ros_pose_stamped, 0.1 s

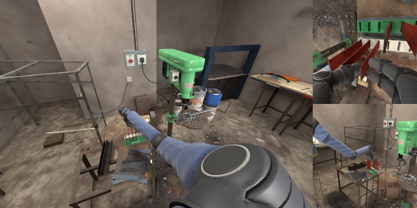R 978 -586 212, 5 -41 -91, 49 81 -34, 13, tips 0 -19 176, 15 17 178, -15 18 179. Base. Head -45 32. Camera 122 -71 1084, 60 -60 -53, -71 -71 0
pose: {position: {x: 0.9779, y: -0.5860, z: 0.2124}, orientation: {x: 0.241, y: 0.947, z: -0.197, w: 0.079}}
gripper: {position: 0.0133}
thumb: {thumb_x: 0.0000, thumb_y: -0.0186, thumb_z: 0.1763}
index: {index_x: 0.0152, index_y: 0.0168, index_z: 0.1780}
middle: {middle_x: -0.0152, middle_y: 0.0176, middle_z: 0.1785}
base: {forward: 0.0000, left: 0.0000, turn_left: 0.000}
head: {pan: -0.786, tilt: 0.558}

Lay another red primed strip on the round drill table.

pose: {position: {x: 0.9777, y: -0.5854, z: 0.2036}, orientation: {x: 0.241, y: 0.947, z: -0.196, w: 0.080}}
gripper: {position: 0.0131}
thumb: {thumb_x: 0.0000, thumb_y: -0.0190, thumb_z: 0.1761}
index: {index_x: 0.0152, index_y: 0.0171, index_z: 0.1781}
middle: {middle_x: -0.0152, middle_y: 0.0175, middle_z: 0.1786}
head: {pan: -0.784, tilt: 0.557}
